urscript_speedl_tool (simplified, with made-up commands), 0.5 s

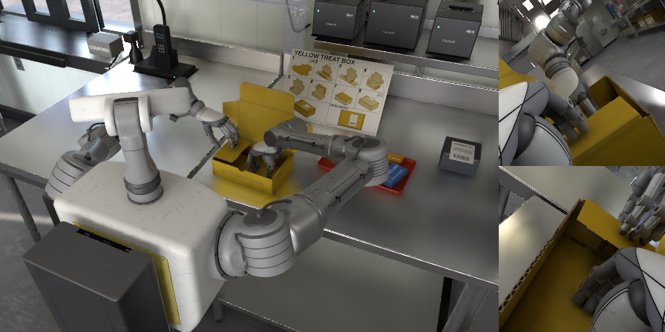R 28 954 1166, 1 100 -1, -83 1 56, 39, tips 14 23 134, 25 79 136, 7 78 136, -11 78 131. L -100 890 1247, 35 92 -19, -80 40 44, 56, tips 13 -15 134, 25 -88 136, 6 -87 135, -11 -87 131. Base. Camera 973, -1 62 78, 100 1 0

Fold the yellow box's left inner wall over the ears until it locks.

right: speedl(in_tool([0.000, -0.001, 0.000, 0.00, 0.00, 0.00]), a=5)
right: rq_move(154)
right: set_thumb([0.000, 0.000, 0.000])
right: set_index([0.001, -0.002, -0.001])
right: set_middle([0.000, 0.000, 0.000])
right: set_ring([0.000, 0.000, 0.000])
left: speedl(in_tool([-0.002, -0.020, 0.057, -0.62, 0.02, 0.07]), a=5)
left: rq_move(118)
left: set_thumb([0.000, 0.000, 0.000])
left: set_index([0.000, 0.000, 0.000])
left: set_middle([0.002, 0.001, 0.001])
left: set_ring([0.000, 0.000, 0.000])
set_base([0.000, 0.000, 0.000])
